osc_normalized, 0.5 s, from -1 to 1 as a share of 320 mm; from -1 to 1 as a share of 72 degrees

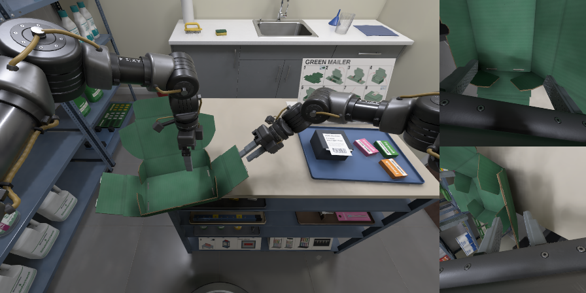R 555 -95 995, -17 71 -69, 17 -67 -73, 36. L 544 96 1017, -11 0 -99, 99 0 -11, 110. Base. Head 0 48. Camera 129 0 1520, 67 0 -74, 0 -100 0

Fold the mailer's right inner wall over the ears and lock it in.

[-0.022, 0.089, -0.072, 0.002, 0.001, 0.002, 0.34, 0.000, 0.000, 0.000, 0.000, 0.000, 0.000, -0.99, 0.000, 0.000, 0.000, 0.000, 0.000]
